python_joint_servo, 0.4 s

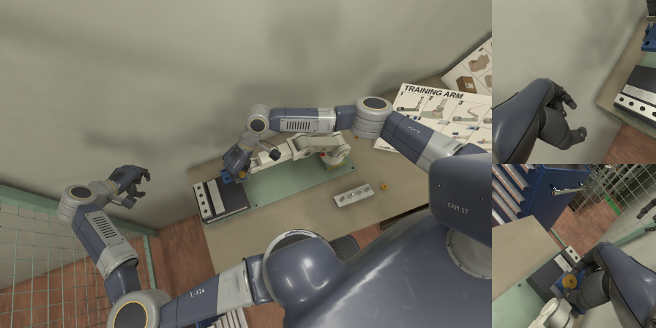R joints -20 74 -73 48 93 -66 -50, 424 250 284, 1 -1 -100, -32 95 -1, 11, tips 14 29 124, 15 64 126, 6 44 68, -9 40 60, -21 39 54. L joints 82 91 -91 55 124 -70 -62, 473 559 363, 0 0 -100, -87 50 0, 21, tips 15 -22 124, 15 -72 125, 6 -43 74, -10 -40 66, -22 -39 60. Torso joints 708. Base. Camera 98 245 1065, 41 -3 -91, -34 -93 -13
right.servo_j([-0.341, 1.290, -1.270, 0.832, 1.628, -1.148, -0.870])
right.gripper.move(0.011)
right.move_thumb(0.014, 0.029, 0.124)
right.move_index(0.015, 0.064, 0.126)
right.move_middle(0.006, 0.044, 0.068)
right.move_ring(-0.009, 0.040, 0.060)
right.move_little(-0.021, 0.039, 0.054)
left.servo_j([1.433, 1.591, -1.591, 0.968, 2.165, -1.228, -1.089])
left.gripper.move(0.021)
left.move_thumb(0.015, -0.022, 0.124)
left.move_index(0.015, -0.072, 0.125)
left.move_middle(0.006, -0.043, 0.074)
left.move_ring(-0.010, -0.040, 0.066)
left.move_little(-0.022, -0.039, 0.060)
torso.move(0.708)
base.move(0.000, 0.000, 0.000)

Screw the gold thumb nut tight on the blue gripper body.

right.servo_j([-0.254, 1.196, -1.292, 1.196, 1.010, -1.042, 0.172])
right.gripper.move(0.000)
right.move_thumb(0.017, 0.049, 0.118)
right.move_index(0.018, 0.044, 0.119)
right.move_middle(0.006, 0.044, 0.063)
right.move_ring(-0.009, 0.041, 0.057)
right.move_little(-0.021, 0.041, 0.052)
left.servo_j([1.433, 1.590, -1.591, 0.965, 2.165, -1.229, -1.092])
left.gripper.move(0.022)
left.move_little(-0.021, -0.039, 0.059)
